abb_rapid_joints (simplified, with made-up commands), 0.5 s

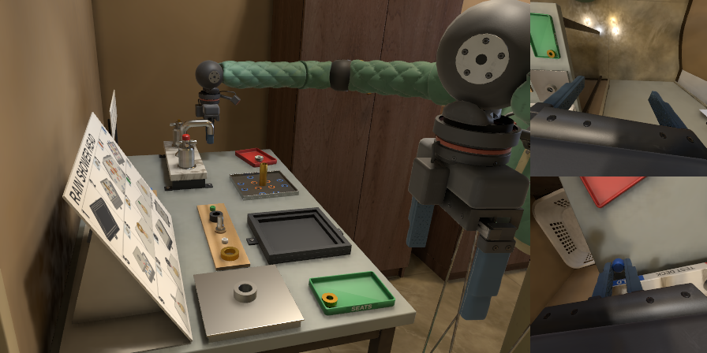R joints 76 63 -75 87 84 -92 14, 824 -540 68, 0 0 -100, -17 99 0, 20. L joints 96 83 -79 125 -80 103 -137, 560 468 253, 0 0 -100, 0 100 0, 110. Torso joints 623. Base. Camera 784 811 493, -10 -92 -38, -99 9 5
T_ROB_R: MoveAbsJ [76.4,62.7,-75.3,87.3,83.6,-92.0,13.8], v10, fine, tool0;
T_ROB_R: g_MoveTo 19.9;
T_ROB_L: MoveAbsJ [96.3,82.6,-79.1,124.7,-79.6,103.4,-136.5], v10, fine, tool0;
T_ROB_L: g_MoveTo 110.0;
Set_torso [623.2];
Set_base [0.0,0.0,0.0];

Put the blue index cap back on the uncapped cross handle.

T_ROB_R: MoveAbsJ [84.0,56.1,-74.1,78.4,84.4,-99.8,11.5], v300, fine, tool0;
T_ROB_R: g_MoveTo 0.0;
T_ROB_L: MoveAbsJ [96.3,82.6,-79.1,124.7,-79.7,103.4,-136.5], v10, fine, tool0;
